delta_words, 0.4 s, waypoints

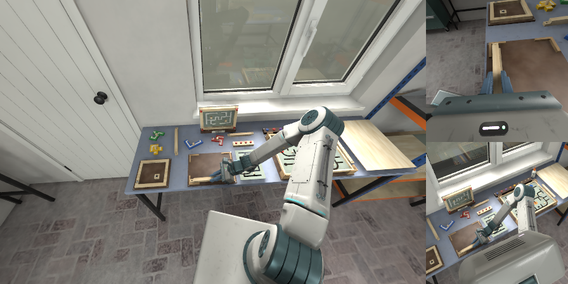R -4 796 395, -79 60 -6, -8 0 100, 17. Base. Camera 826, 0 78 63, 100 0 0

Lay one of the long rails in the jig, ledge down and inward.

R right 2 down 4 near 4 tipleft 1 close 17
